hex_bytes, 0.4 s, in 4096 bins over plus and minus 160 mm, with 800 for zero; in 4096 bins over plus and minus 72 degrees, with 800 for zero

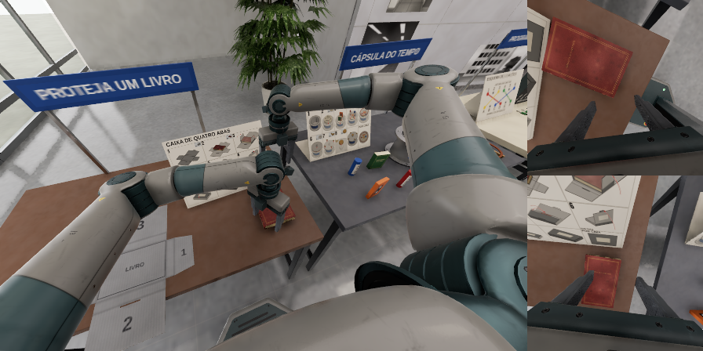R 50 494 515, 0 100 1, 94 0 35, 99. L 11 576 309, -1 100 -2, 77 0 -64, 90. Base. Camera 688, 0 74 67, 100 0 0

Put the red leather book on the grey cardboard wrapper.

9766ACABE7F78018104818D999A8617EC7F94454C4800800800
